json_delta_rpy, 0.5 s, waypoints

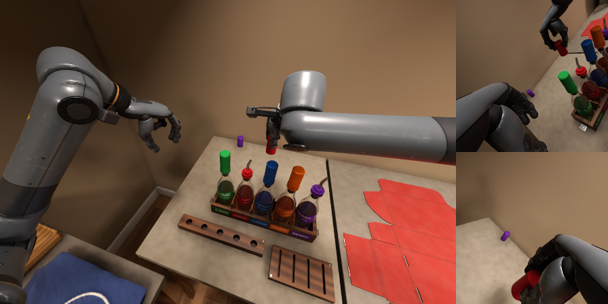R 569 -65 280, 6 0 -100, 100 0 6, 23, tips 17 26 123, 25 65 125, 6 66 124, -14 43 56. L 475 223 317, 4 -2 -100, -83 56 -5, 37, tips 17 -20 124, 26 -73 125, 6 -73 125, -13 -40 66. Base. Head 8 41. Camera 134 11 602, 75 10 -66, 13 -99 0

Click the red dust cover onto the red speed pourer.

{"right": {"position": {"x": -66.4, "y": 59.8, "z": 54.0}, "rotation": {"roll": 0.0, "pitch": 0.3, "yaw": 0.6}, "grip": 0.09, "thumb": {"thumb_x": 2.5, "thumb_y": 19.5, "thumb_z": -5.9}, "index": {"index_x": -1.0, "index_y": -11.3, "index_z": -3.2}, "middle": {"middle_x": 0.0, "middle_y": -9.2, "middle_z": -3.2}, "ring": {"ring_x": 0.2, "ring_y": 0.1, "ring_z": 0.0}}, "left": {"position": {"x": 0.3, "y": 0.3, "z": -1.1}, "thumb": {"thumb_x": -0.1, "thumb_y": -0.1, "thumb_z": 0.0}, "index": {"index_x": 0.1, "index_y": -0.5, "index_z": 0.0}, "middle": {"middle_x": 0.0, "middle_y": -0.1, "middle_z": 0.0}, "ring": {"ring_x": -0.2, "ring_y": -0.4, "ring_z": -0.4}}, "base": {"forward": 0.3, "left": 0.0, "turn_left": 0.1}, "head": {"pan": 0.1, "tilt": 0.0}}
